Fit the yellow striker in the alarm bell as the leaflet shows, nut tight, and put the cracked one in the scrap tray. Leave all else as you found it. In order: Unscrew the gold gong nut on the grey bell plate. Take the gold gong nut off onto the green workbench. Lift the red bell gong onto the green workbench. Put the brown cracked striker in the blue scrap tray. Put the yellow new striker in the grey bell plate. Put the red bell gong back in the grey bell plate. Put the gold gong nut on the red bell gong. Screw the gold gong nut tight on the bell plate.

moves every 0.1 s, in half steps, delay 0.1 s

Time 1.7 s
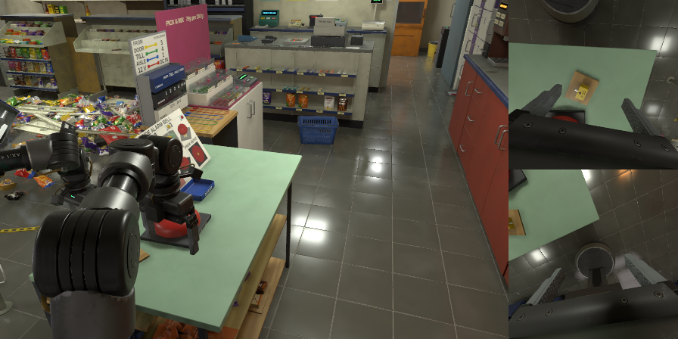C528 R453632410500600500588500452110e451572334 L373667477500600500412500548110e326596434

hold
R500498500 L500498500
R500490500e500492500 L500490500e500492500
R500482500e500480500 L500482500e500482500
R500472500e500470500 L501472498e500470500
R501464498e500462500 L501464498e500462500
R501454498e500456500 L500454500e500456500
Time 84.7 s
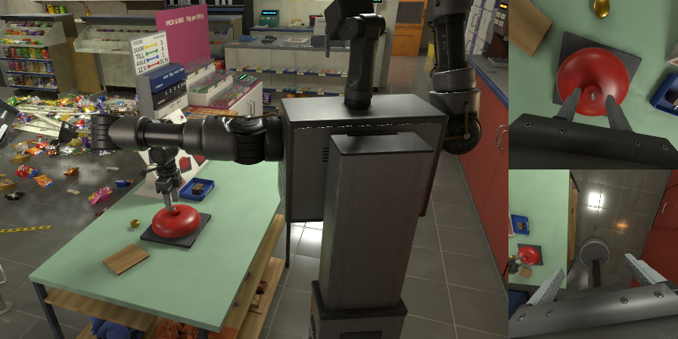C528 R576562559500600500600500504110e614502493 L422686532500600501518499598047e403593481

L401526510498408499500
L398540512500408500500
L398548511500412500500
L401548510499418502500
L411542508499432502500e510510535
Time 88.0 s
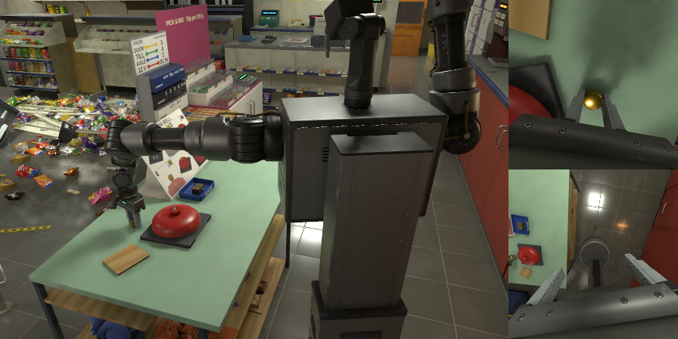C528 R576562559500600500600500504110e614502493 L384711536500600500420500560031e407603492

L538436498500464500500
L563426493500446500500
L584424492500434500500
L596426491500426500500
L601432491499424497500
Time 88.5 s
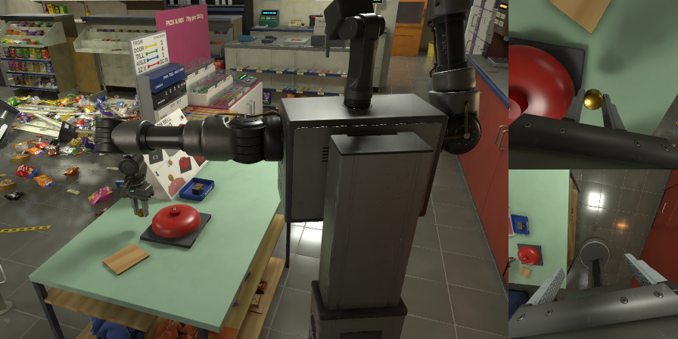C528 R576562559500600500600500504110e614502493 L397694535499600501403499524031e403596480

L603438490499420497500
L603448490499420497500
L592466491498426499500e500488509
L577486492498436499500
L550506496498456499500
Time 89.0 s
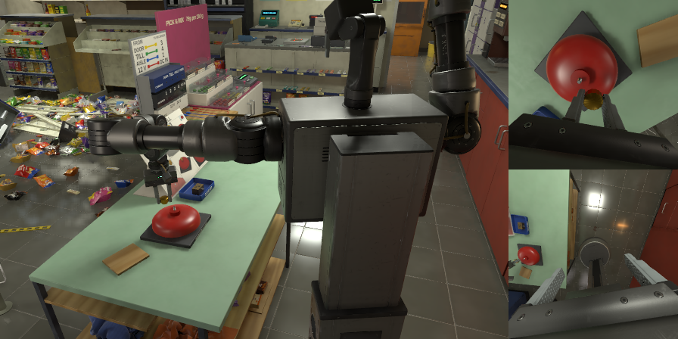C528 R576562559500600500600500504110e614501493 L420682533500600501408500461031e403593479

L524520497499474497500
L505518498
hold
L501500498500500500500
hold
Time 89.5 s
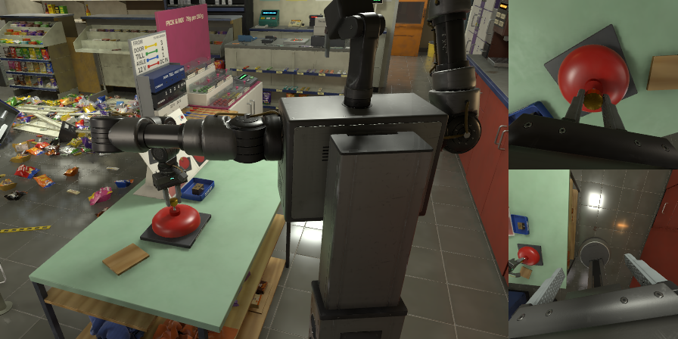C528 R576562559500600500600500504110e614501493 L425685532501600500416501446031e403594480

hold
L502500501
L502502501
L500506500
L500508500499500502500
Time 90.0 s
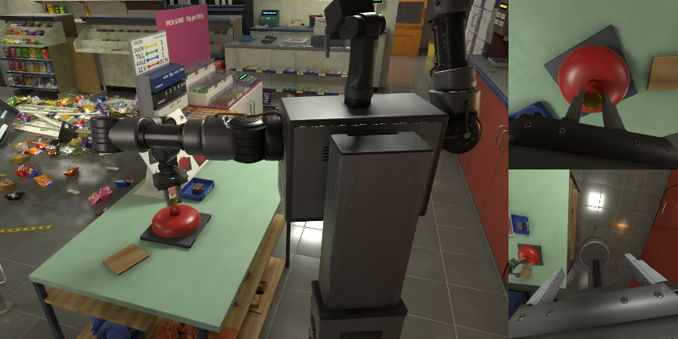C528 R576562559500600500600500504110e614501493 L425685532500600500416500446031e403594481

L500510500
L502508501
L500510500
L500510500
L500510500
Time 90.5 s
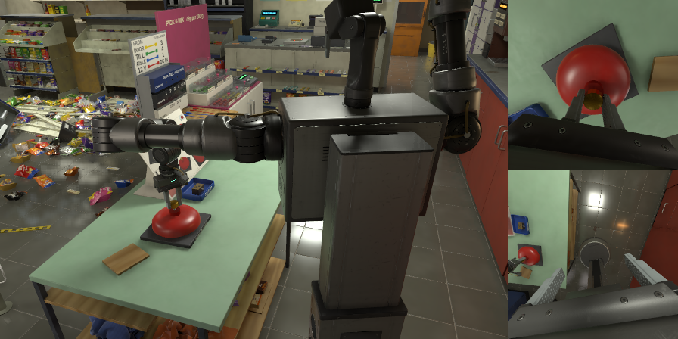C528 R576562559500600500600500504110e614501493 L425688532500600500416499446031e403595482

L501510498
L503508499
L500498500
hold
hold
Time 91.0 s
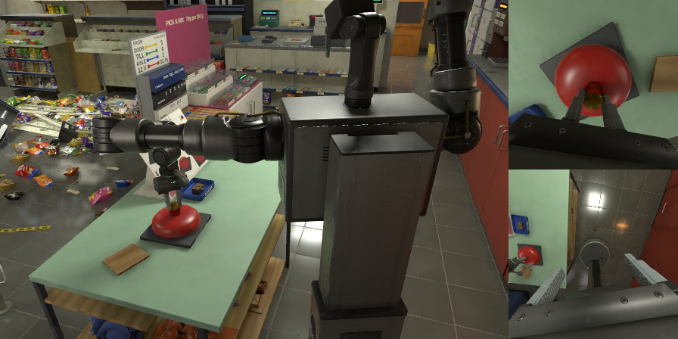C528 R576562559500600500600500504110e614501493 L425689532500600500416500446031e403595482

L502498501
hold
hold
L502500501500526500500
L502500501500554500500
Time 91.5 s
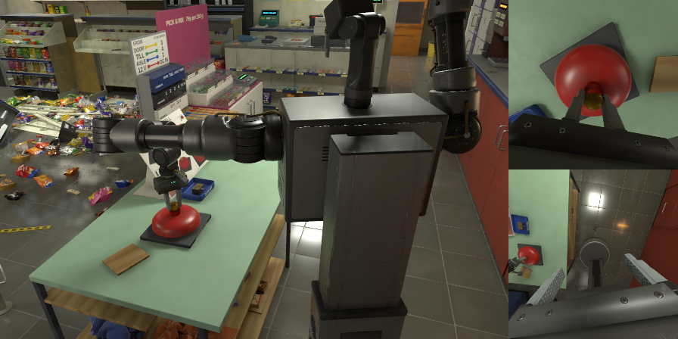C528 R576562559500600500600500504110e614501493 L425689532500600500416499446031e403595482

L502500501500590500500
L502500501500614500500
L502500501500630500500
L502500501500634500500
L502500501500634500500e499494502
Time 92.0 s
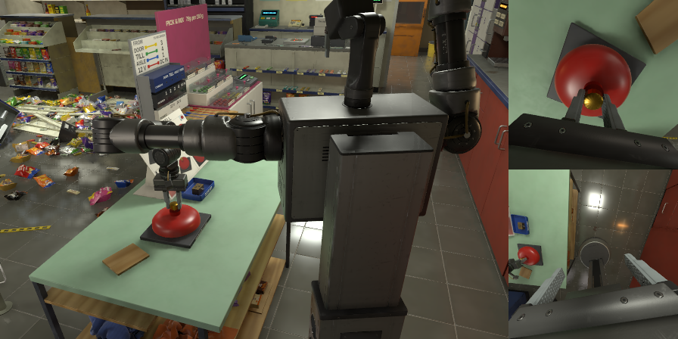C528 R576562559500600500600500504110e614501493 L425689532499600500402499518031e403596482

L502500501498634499500
L502500501498634499500
L502500501498632499500
L502500501498634499500
L502500501498632499500
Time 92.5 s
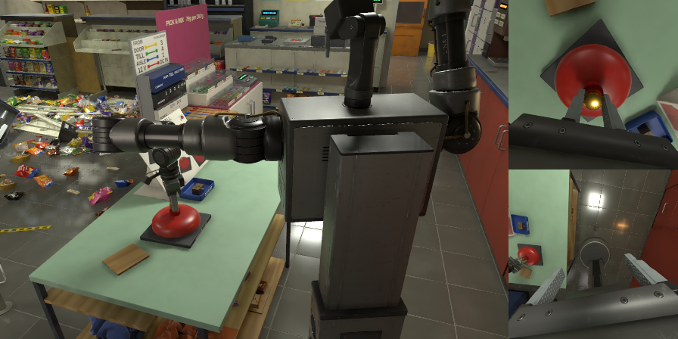C528 R576562559500600500600500504110e614501493 L425689532499600500474500596031e403595482

L502500501498632499500e500494504
L502500501500632500500
L502500501500634500500
L502500501500632500500
L502500501500632500500
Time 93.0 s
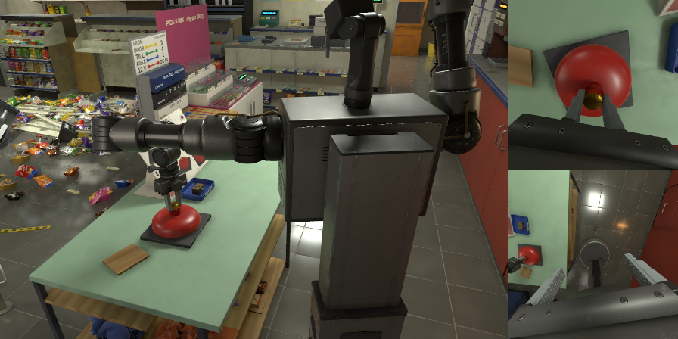C528 R576562559500600500600500504110e614501493 L425689532500600500575500566031e403594482

L502500501500634500500
L502500501500634500500e500496504
L502500501500634500500
L502500501500632500500
L502500501500632500500
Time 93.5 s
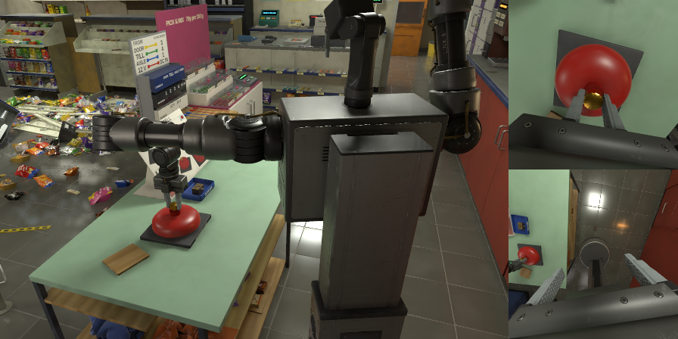C528 R576562559500600500600500504110e614501493 L425689532500600500592500461031e403594482

L503500499500634500500e499494506
L503500499500628500500
L502500501500608500500
L502500501500580500510
L502500501500542500500
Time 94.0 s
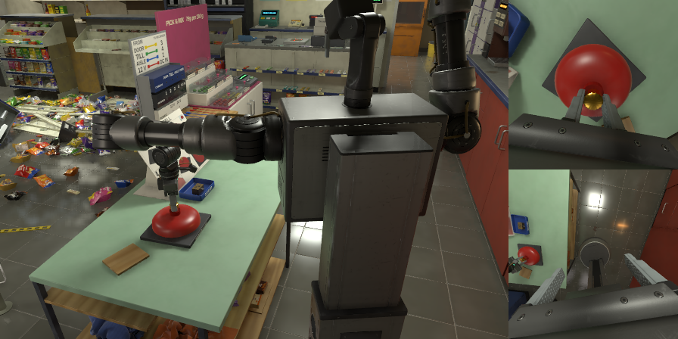C528 R576562559500600500600500504110e614501493 L425689532500600500511500401031e403593482

L502500501500508500500
L500500500500476500500
L499500497500450500500
L499500497500416500500
L501498498500388500500
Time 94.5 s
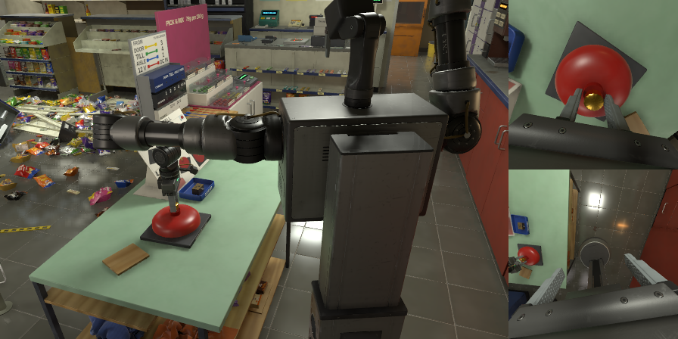C528 R576562559500600500600500504110e614501493 L425689532500600500508500400041e403594482

L500500500499372502500
L501498503499368502500e500498504
L500500500500368500500
L500498500502366501500
L501500498502368501500
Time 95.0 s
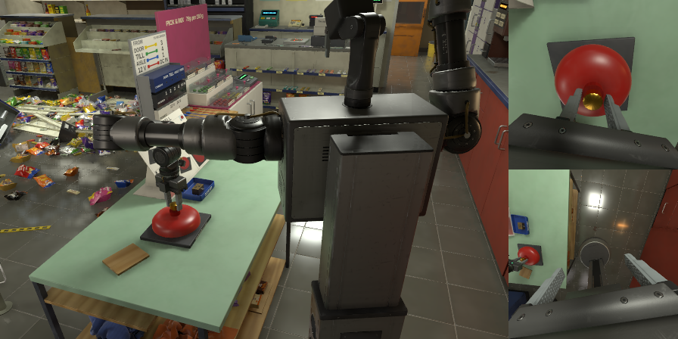C528 R576562559500600500600500504110e614501493 L425689532500600500589500455041e403594483

L500500500500368500500
L500500500500368500500e499498502
L500500500500368500500
L502498501500368500500
L500498500500368500500
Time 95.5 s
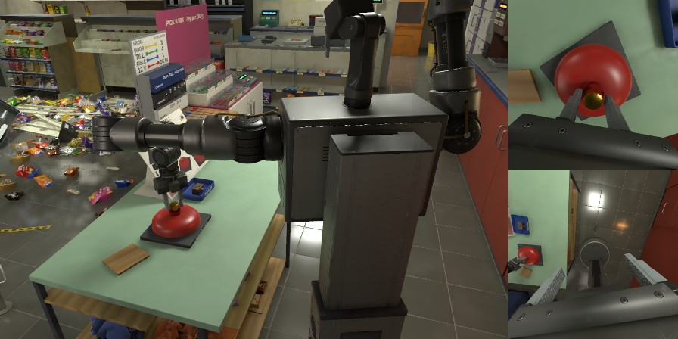C528 R576562559500600500600500504110e614501493 L425689532500600500579500561041e403594482

L501500498500368500500
L501500498500366500500e499498502
L500500500500368500500
L501498503500368500500
L500500500500368500500
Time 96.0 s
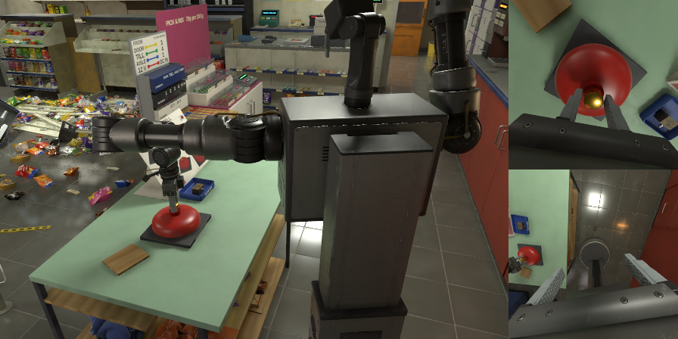C528 R576562559500600500600500504110e614501493 L425689532500600500480500598041e403595482

L501500498500368500500
L501500498500366500500
L500500500500368500500e500498504
L500500500500368500500
L502498501500374500500
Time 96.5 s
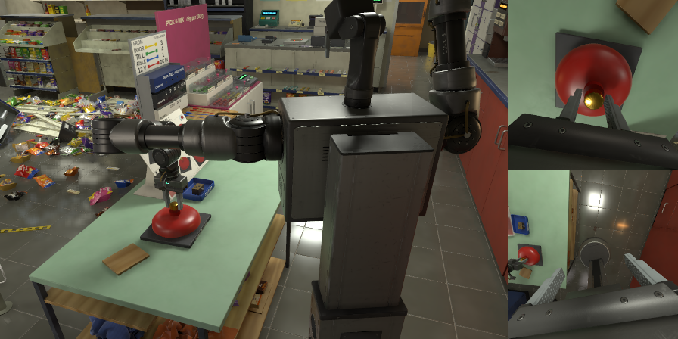C528 R576562559500600500600500504110e614501493 L425689532500600500403500524041e403596481

L501498498500396500500
L500498500500426500479
L500500500500458500500
L500500500500478500500
L502500501
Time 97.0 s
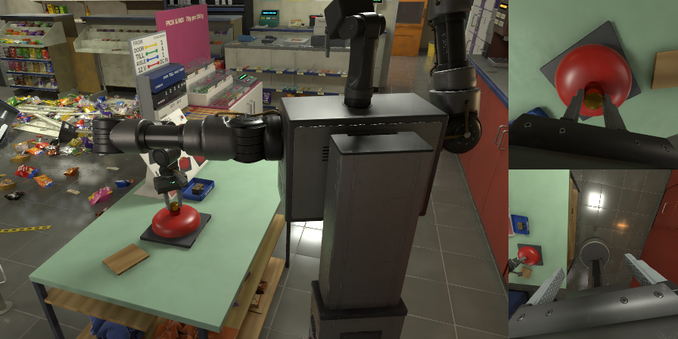C528 R576562559500600500600500504110e614501493 L425689532500600500414500448031e403596481

hold
hold
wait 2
L502500501500524500500
L502502501500554500500
L502502501500590500500
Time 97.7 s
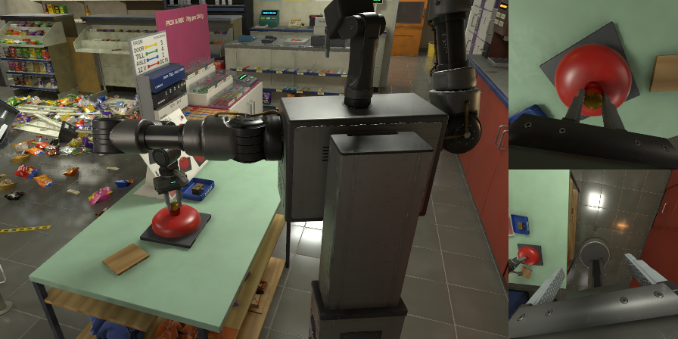C528 R576562559500600500600500504110e614501493 L425689532500600500411500455031e403596481

L502502501500614500500e499494502
L502502501498630499500
L502502501498634499500
L502502501500636500500
L502502501500636500500
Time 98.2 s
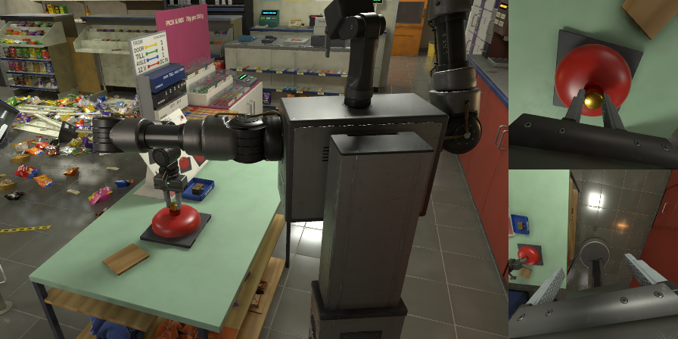C528 R576562559500600500600500504110e614501493 L425689532500600500408500539031e403595482

L502502501498634499500
L502502501498634499500e500494504
L502502501498634499500
L502502501498634499500
L502502501498634499500
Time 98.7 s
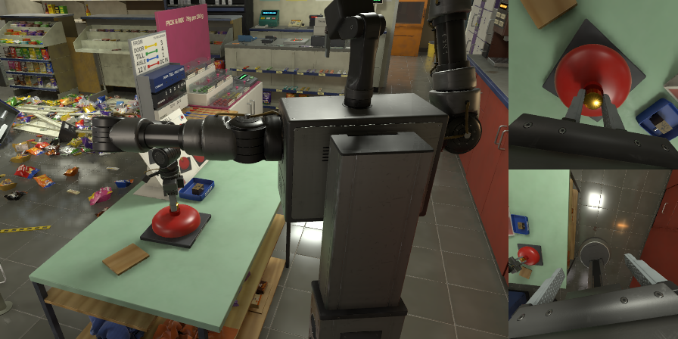C528 R576562559500600500600500504110e614501493 L425689532500600500506500600031e403595482

L503502499498634499500
L503502499500634500500
L503502499500634500500e500496504
L503502499499636502500
L502502501500634500500
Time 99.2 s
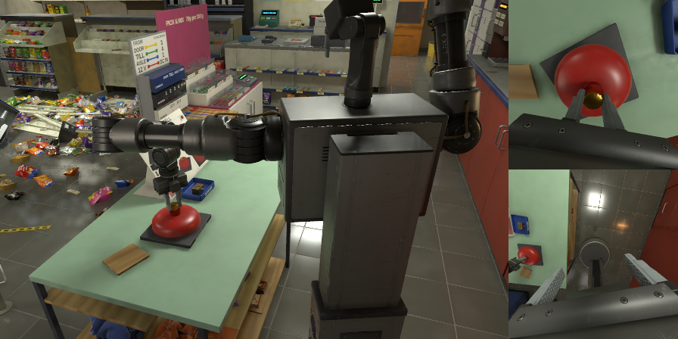C528 R576562559500600500600500504110e614501493 L425689532500600500588500548031e403595482

L502502501500634500500
L502502501500632500500
L502502501500634500500e500496504
L502502501500634500500
L502502501500634500500
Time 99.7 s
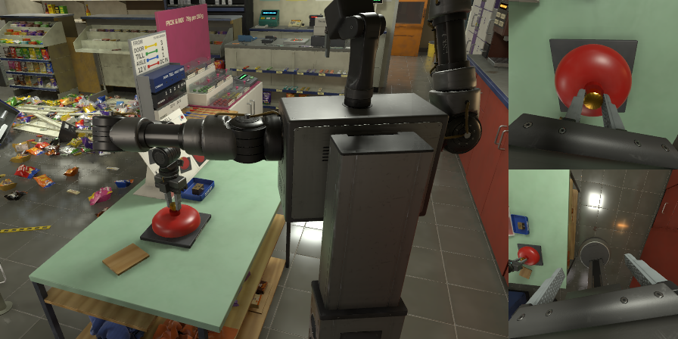C528 R576562559500600500600500504110e614501493 L425689532500600500574500433031e403594482

L502502501500630500500
L502502501500608500500
L502502501500582500510
L502500501500542500500
L502500501500508500500
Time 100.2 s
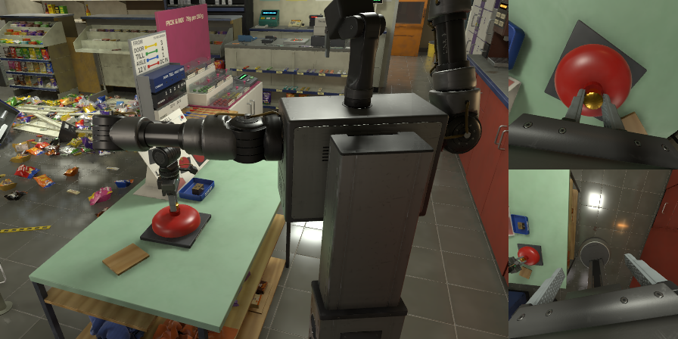C528 R576562559500600500600500504110e614501493 L425689532500600500499500400031e403594482

L500500500500476500500e500494504
L500500500500452500500
L500500500500418500500
L499502497500388500500
L499500497499372502500
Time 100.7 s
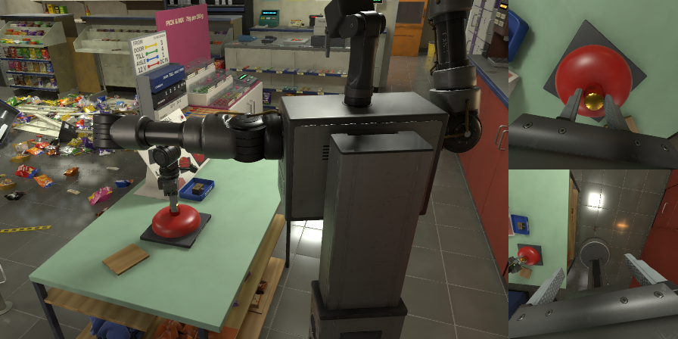C528 R576562559500600500600500504110e615501493 L425689532500600500523500403041e403593483

L500500500499368502500
L502498501500368500500
L500500500502368501500e498498499
L501498498502368501500
L500498500500368500500
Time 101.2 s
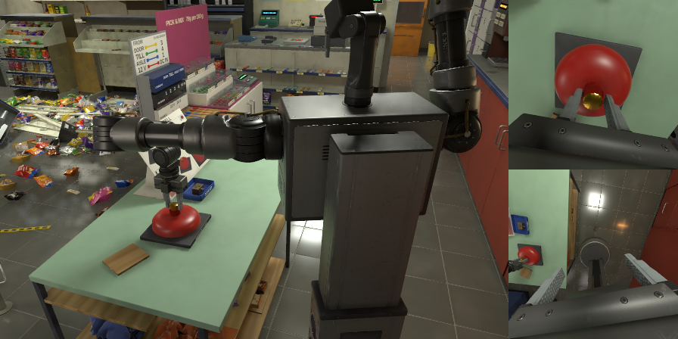C528 R576562559500600500600500504110e615501493 L425689532500600500599500487041e403594482

L500500500500368500500
L500500500500366500500
L502500501500368500500
L501500498500368500500e499498502
L500500500500368500500
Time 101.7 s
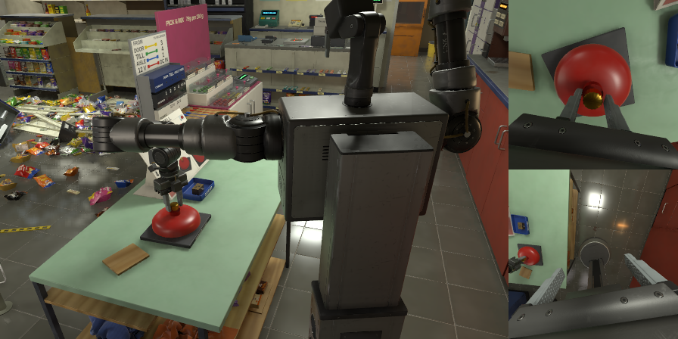C528 R576562559500600500600500504110e615501493 L425689532500600500555500583041e403595482

L500498500500368500500
L500500500500368500500
L501500498499368502500
L500500500499368502500
L502500501500368500500e499498502
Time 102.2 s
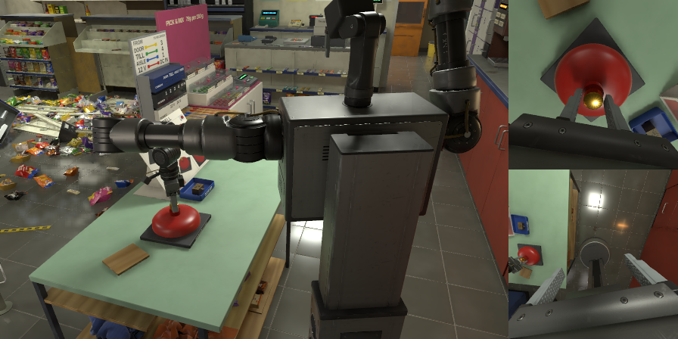C528 R576562559500600500600500504110e615501493 L425689532500600500459500591041e403595482

L500500500500368500500
L502498501500368500500
L500500500500366500500
L500500500500372500500
L500500500500396500500
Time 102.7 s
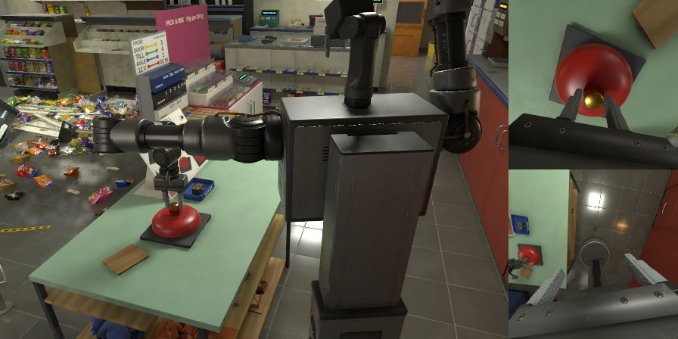C528 R576562559500600500600500504110e614501493 L425689532500600500400500491041e403596482

L500498500500426500479
L501500498500458500500
L501500498500478500500
hold
hold
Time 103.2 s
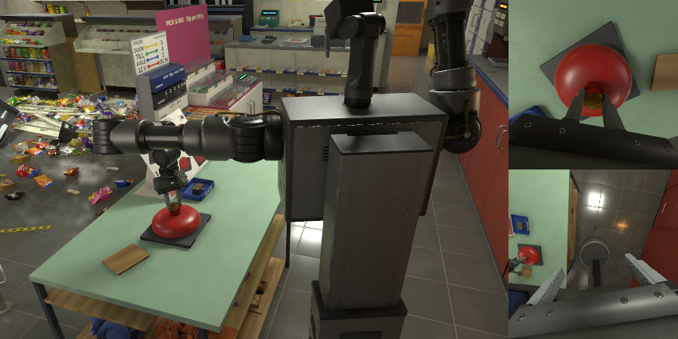C528 R576562559500600500600500504110e614501493 L425689532500600500416500446031e403596482

hold
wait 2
L503500499500526500500e499492502
L503500499500554500500
L503500499500590500500
L503500499500616500500
